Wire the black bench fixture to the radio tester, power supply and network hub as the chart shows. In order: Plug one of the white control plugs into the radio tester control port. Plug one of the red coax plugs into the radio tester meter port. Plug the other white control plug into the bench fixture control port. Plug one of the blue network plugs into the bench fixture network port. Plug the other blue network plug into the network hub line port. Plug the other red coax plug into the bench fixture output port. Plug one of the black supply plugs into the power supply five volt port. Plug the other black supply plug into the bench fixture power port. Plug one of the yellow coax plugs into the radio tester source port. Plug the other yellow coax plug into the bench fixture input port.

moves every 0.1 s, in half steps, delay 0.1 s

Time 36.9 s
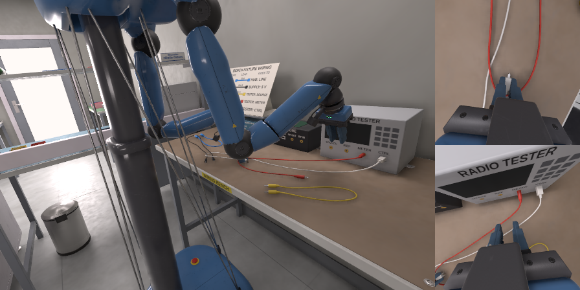C519 R597573427533591523557500418024e508559406 L517602468530593476438500422012e422560494

L500456500
L505436502498494501500
L507428506495486504500
L513438509491470509500
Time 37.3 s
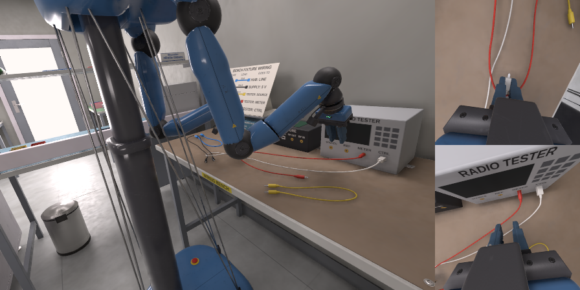C519 R597573427533591523557500418024e508559406 L518591468530593476441499420012e424561493

L521454512485456511500
L522468514484448514500
L520476515484448514500
L520480515484448512500
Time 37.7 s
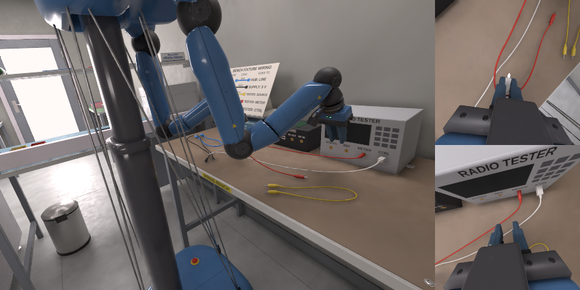C519 R597573427533591523557500418024e508559406 L522582471529593477472485405012e431561492

L520482515484448512500
L522484514484448514500
L522486514483446515500
L523488516482446513500
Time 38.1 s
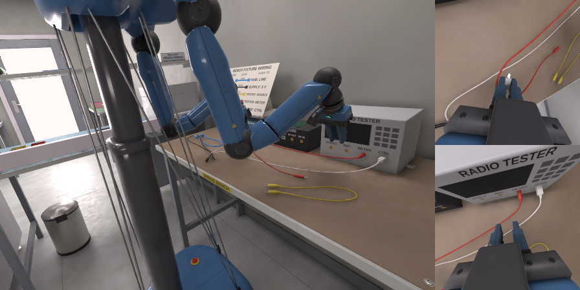C519 R597573427533591523557500418024e508559406 L527578475529593477513472405012e437560492

L524490518484448512500
L524490518483450510500
L528490518478450506500
L532492516472452498500
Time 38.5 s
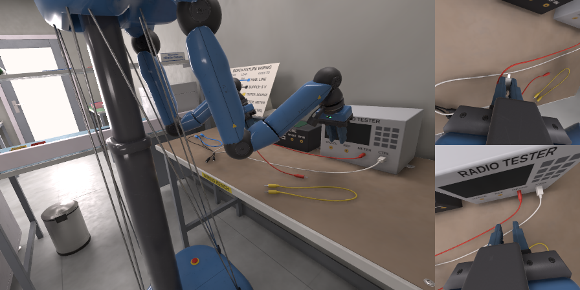C519 R597573427533591523557500418024e508559406 L532576478531592475552462423012e443559493

L532492516468456489500
L535492517466466479500
L539490517464474471500
L541490516464486462500
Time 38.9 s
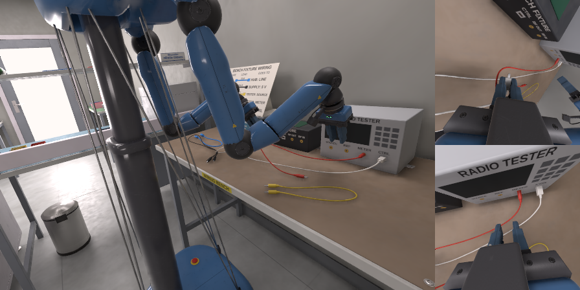C519 R597573427533591523557500418024e508559406 L540574482549580465565440454012e440560494

L540490514467496454500
L538490515470498450500
L538490515472498449500
L535492519473498453500
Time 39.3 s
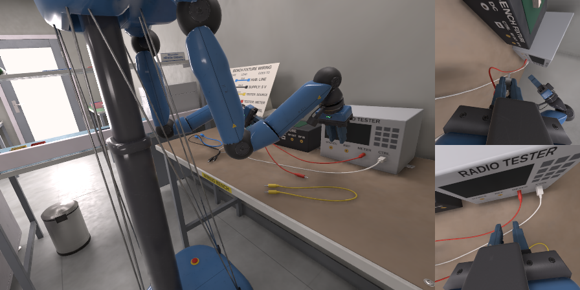C519 R597573427533591523557500418024e508559406 L549572486573548451541412475012e431561493

L534494521474498455500
L533498522477498460500
L530500521482496466500
L527502520487496477500
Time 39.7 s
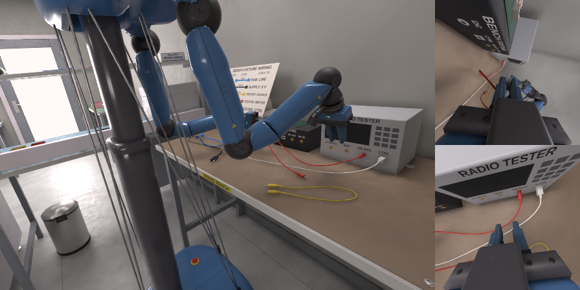C519 R597573427533591523557500418024e508559406 L556571490584512447510401493012e432561494

L522506518491498486500
L514504511497500493500
hold
L499498498500500500500
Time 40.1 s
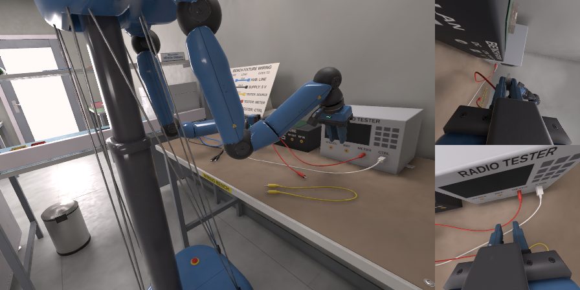C519 R597573427533591523557500418024e508559406 L561572494585501448501400498012e437560496

hold
hold
hold
L504518503
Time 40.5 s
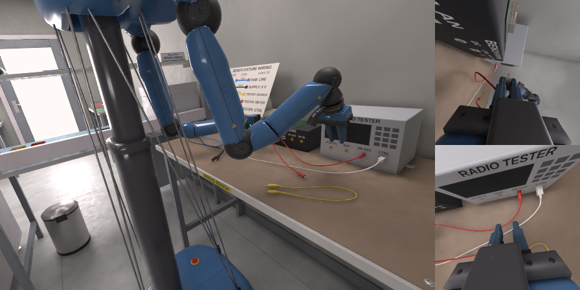C519 R597573427533591523557500418024e508559406 L560572494585502448501400498012e436560496

L507536506
L510544506
L512548507
L512550507
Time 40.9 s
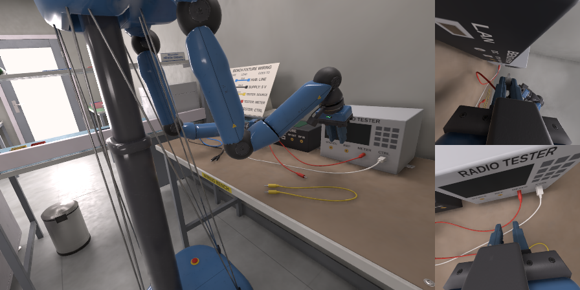C519 R597573427533591523557500418024e508559406 L562580495585501448500400498012e439560497

L511548508
L511538510
L514526511
L516514510
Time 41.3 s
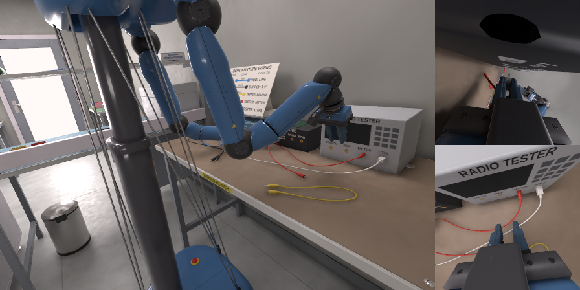C519 R597573427533591523557500418024e508559406 L565590497585501448501400499012e446559500

L517504512498500501500
L517500512
L516500510
L519500513
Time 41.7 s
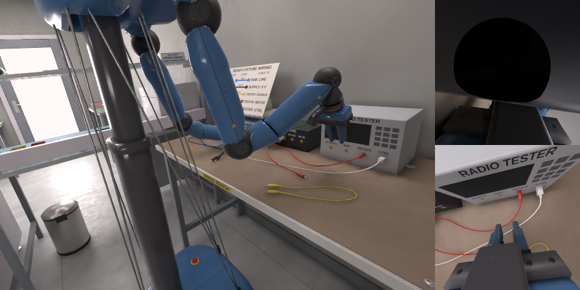C519 R597573427533591523557500418024e508559406 L568591499585501447501400499012e451557502

L525500515
hold
L514500507
L504500498
